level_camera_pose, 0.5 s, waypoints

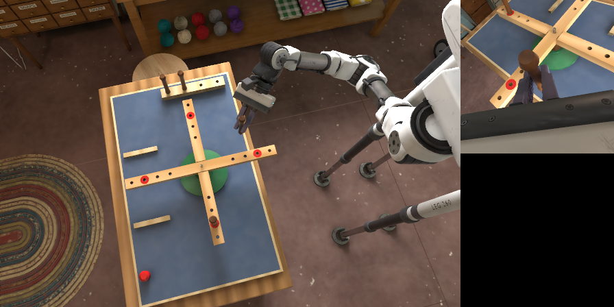R 30 900 389, -40 59 -70, -87 0 50, 13. Base. Camera 1062, 0 95 32, 100 0 0
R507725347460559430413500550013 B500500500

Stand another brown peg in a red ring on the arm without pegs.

R517725333477558422404500529000
